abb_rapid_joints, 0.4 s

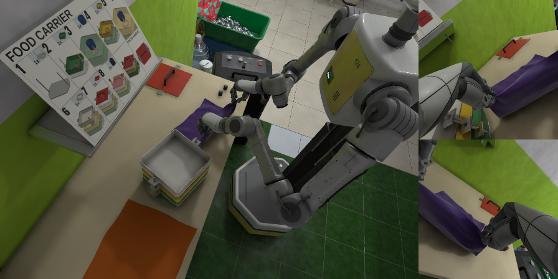R joints 5 22 -59 128 -34 -103 75, 431 -138 942, 19 -8 -98, 91 -37 20, 0, tips 17 41 134, 24 53 135, 6 51 135, -11 51 131. L joints 22 33 -51 118 10 -61 37, 557 62 943, 17 -11 -98, -83 53 -20, 0, tips 17 -41 135, 24 -53 135, 6 -53 134, -11 -52 132. Torso joints 862. Base. Camera 616 692 1817, -7 -55 -83, -99 -7 14
T_ROB_R: MoveAbsJ [5.0,22.2,-58.6,127.6,-34.0,-102.6,74.5], vmax, fine, tool0;
T_ROB_R: g_MoveTo 0.0;
T_ROB_R: Set_thumb [16.9,40.6,133.9];
T_ROB_R: Set_index [24.1,53.2,135.4];
T_ROB_R: Set_middle [6.0,51.3,135.5];
T_ROB_R: Set_ring [-11.5,51.2,130.9];
T_ROB_L: MoveAbsJ [21.6,32.7,-51.5,118.4,9.9,-61.0,37.4], vmax, fine, tool0;
T_ROB_L: g_MoveTo 0.0;
T_ROB_L: Set_thumb [16.8,-40.6,134.9];
T_ROB_L: Set_index [24.4,-52.5,135.0];
T_ROB_L: Set_middle [5.9,-53.1,134.4];
T_ROB_L: Set_ring [-11.5,-51.9,131.8];
Set_torso [862.3];
Set_base [0.0,0.0,0.0];

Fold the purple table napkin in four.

T_ROB_R: MoveAbsJ [7.5,24.5,-54.9,122.8,-28.6,-96.7,75.8], vmax, fine, tool0;
T_ROB_R: Set_thumb [18.0,57.3,128.0];
T_ROB_R: Set_index [21.7,41.8,130.6];
T_ROB_R: Set_middle [5.8,46.4,132.9];
T_ROB_R: Set_ring [-11.5,51.6,130.9];
T_ROB_L: MoveAbsJ [24.6,29.1,-51.4,109.6,10.1,-57.0,36.7], vmax, fine, tool0;
T_ROB_L: Set_thumb [19.2,-61.7,127.4];
T_ROB_L: Set_index [22.2,-43.7,131.2];
T_ROB_L: Set_middle [6.1,-50.5,132.9];
Set_base [0.1,0.1,0.0];
